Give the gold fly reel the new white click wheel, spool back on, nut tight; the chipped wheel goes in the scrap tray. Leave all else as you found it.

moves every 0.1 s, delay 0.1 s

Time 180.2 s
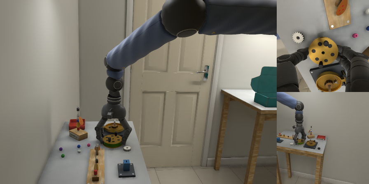C515 R474623497500600500402500521074t500450677i515546678m485545678e528488414

hold
Rt500506500i500495500m500495500
Rt500499500i500499500m500499500
Rt500499500i500502500m500502500
Rt500498500i500503500m500503500
Rt500497500i500505500m500505500
Rt500493500i500510500m500511500
Rt500489500i500516500m500517500
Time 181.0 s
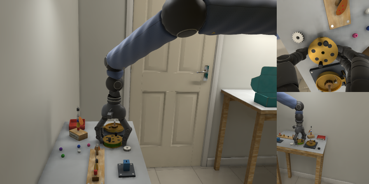C515 R474623497500600500402500521083t500444677i515550678m485550678e528488414

Rt500493500i500516500m500517500
Ri500513500m500513500
Rm500508500
R501495499m500501500
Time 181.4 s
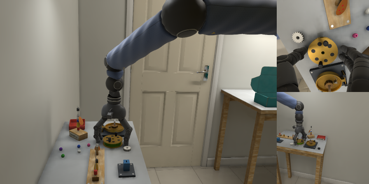C515 R474623497500600500402500521107t500438677i515567678m485567678e528488414

R501490499i500501500m500496500
R502483500i500496500m500494500
R502479500i500494500m500495500
R501480499i500494500m500497500
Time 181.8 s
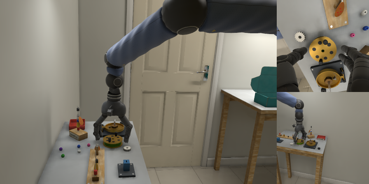C515 R474619497500600500402500521105t500438677i515566678m485563678e528486413

R501484499
R501489500
hold
hold
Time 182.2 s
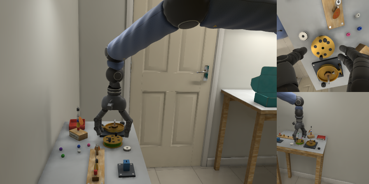C515 R473613497500600500402500521102t500437677i515562678m485562678e528482412

hold
hold
R502488500t500506500i500491500m500491500
R502478501500501500500t500509500i500488500m500488500
R501475503500502500500t500509500i500488500m500488500
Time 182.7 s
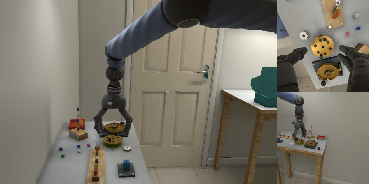C515 R474609497500600500402500521091t500442677i515555678m485555678e529480412

R501477506500504500500t500507500i500488500m500488500
R501483508500509500500t500505500i500488500m500488500
R501489508500514500500t500506500i500488500m500488500
R500493509500517500500t500511500i500488500m500488500
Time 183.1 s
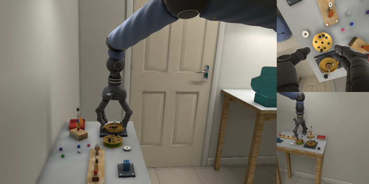C515 R474602500500600500406500534069t500450677i515541678m485541678e528475414

R500494510500519500500t500512500i500495500m500495500
R501495511500520500500t500512500i500495500m500495500
R501496512500519500500t500503499i500496499m500497499e494492519
R501496513500519500500t500512497i500487498m500487498
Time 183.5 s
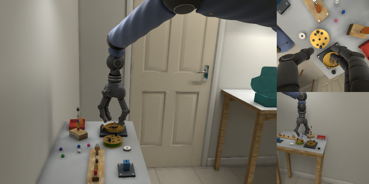C515 R473601505500600500420500560049t500462677i515534678m485534678e527471419

R501496513500519500500t500504500i500498500m500498500
R501496513500519500500t500514497i500492498m500492498
R501498513500519500500t500498501i500505501m500505501
R501498513500519500500t500497501m500504501
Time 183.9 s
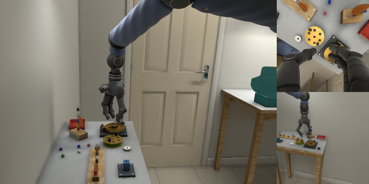C515 R473600511500600500440500580033t500472675i515527677m485527677e525468425

R501498513500519500500
R501498513500519500500e495494519
R501497512500519500500e495494520
R501496513500519500500e495496520
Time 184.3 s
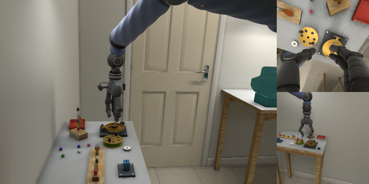C515 R473600516501600500463501593043t500466676i515532678m485532678e524465430

R501497513500519500500e496496518
R501498512501519500500e496496519
R501499512500519500500
R500499511500519500500
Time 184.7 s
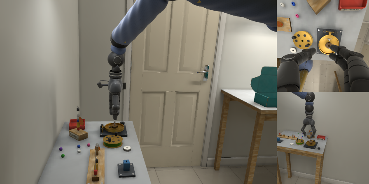C515 R473600523501600500495500600043t500466676i515532678m485532678e522461439

R501501510500519500500
R501505509501516500500
R501510509501512500500
R501520507500506501500
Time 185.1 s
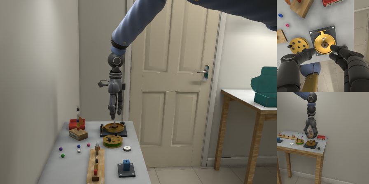C515 R473603528501600500519500598043t500466676i515532678m485532678e521461444

R501528504500502501500e494521514
R501526501
R502519500
R502514499
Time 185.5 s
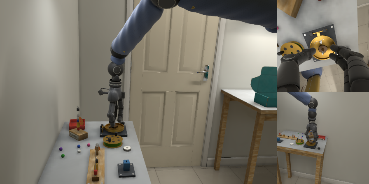C515 R473614529501600500521500598043t500466676i515532678m485532678e520468447

R502509499
R502504499
hold
R501500500
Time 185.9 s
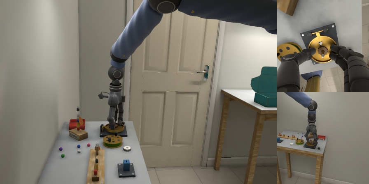C515 R473617529500600500521500598043t500466676i515532678m485532678e519470447

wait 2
Rt500504500i500497500m500497500
Rt500505500i500496500m500496500
hold
Rt500505500i500496500m500496500
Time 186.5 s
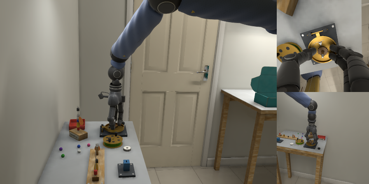C515 R473617529500600500521500598037t500469676i515529678m485529678e519470448

Rt500505500i500496500m500496500
Rt500505500m500496500
Rt500505500i500496500m500496500
Rt500505500i500496500m500496500
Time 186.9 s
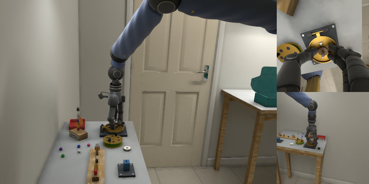C515 R473617529500600500521500598029t500473677i515525678m485525678e519470448

Rt500502500m500496501
R502500500t500499500i500496501m500496501
Ri500496500m500501500
Ri500496500
Rt500501500i500495500
